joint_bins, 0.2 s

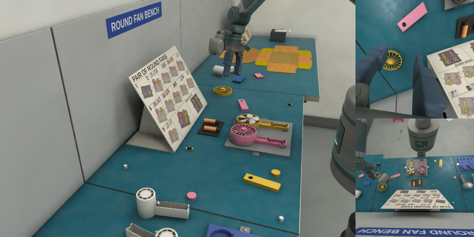R joints 29 57 74 17 51 -16, 646 -275 129, 9 21 -97, 39 89 23, 60. Torso joints 256. Base. Camera 203 977 594, 43 -77 -46, -88 -48 -3

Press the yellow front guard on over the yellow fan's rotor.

133 144 103 127 131 155 171 128 128 128 128
